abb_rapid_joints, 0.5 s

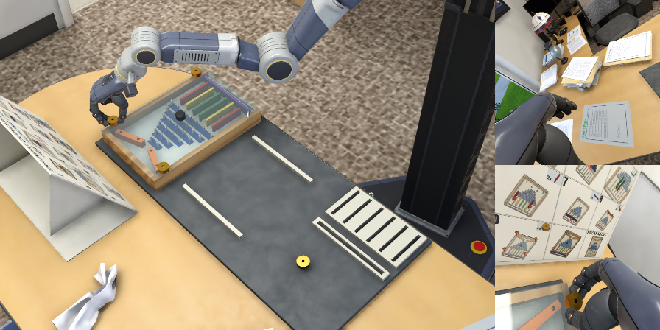R joints 50 43 -2 57 -3 -64 8, 478 -655 72, 0 1 -100, 57 -82 -1, 19, tips 15 29 124, 24 64 125, 6 63 125, -10 40 59, -21 40 53. L joints 74 82 -32 115 83 -115 29, 371 334 413, 0 0 -100, -100 0 0, 96, tips 15 12 123, 21 -106 124, 4 -106 125, -13 -107 122, -28 -104 102. Torso joints 554. Base. Camera 1179 297 1189, -52 -40 -76, -58 82 -4
T_ROB_R: MoveAbsJ [49.5,43.3,-1.8,57.0,-3.3,-63.8,8.3], vmax, fine, tool0;
T_ROB_R: g_MoveTo 19.4;
T_ROB_R: Set_thumb [14.7,29.4,124.0];
T_ROB_R: Set_index [23.8,64.0,125.1];
T_ROB_R: Set_middle [5.6,63.4,125.3];
T_ROB_R: Set_ring [-9.5,40.5,58.5];
T_ROB_R: Set_little [-21.1,39.9,52.7];
T_ROB_L: MoveAbsJ [73.7,81.8,-32.2,115.1,83.1,-115.4,28.8], vmax, fine, tool0;
T_ROB_L: g_MoveTo 96.0;
T_ROB_L: Set_thumb [15.0,12.0,123.1];
T_ROB_L: Set_index [21.1,-105.6,124.2];
T_ROB_L: Set_middle [4.0,-106.2,125.3];
T_ROB_L: Set_ring [-12.5,-106.9,121.5];
T_ROB_L: Set_little [-28.1,-104.4,102.2];
Set_torso [554.3];
Set_base [0.0,0.0,0.0];

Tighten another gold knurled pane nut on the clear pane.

T_ROB_R: MoveAbsJ [38.3,56.1,0.6,34.6,-35.9,-79.5,74.7], vmax, fine, tool0;
T_ROB_R: g_MoveTo 5.1;
T_ROB_R: Set_thumb [15.8,34.6,122.9];
T_ROB_R: Set_index [23.4,60.9,124.3];
T_ROB_R: Set_middle [5.6,59.8,124.4];
T_ROB_R: Set_ring [-10.0,41.8,56.4];
T_ROB_R: Set_little [-21.3,41.2,50.9];
T_ROB_L: MoveAbsJ [73.8,81.8,-32.1,115.2,83.2,-115.4,28.8], vmax, fine, tool0;
Set_base [-0.1,0.0,0.0];
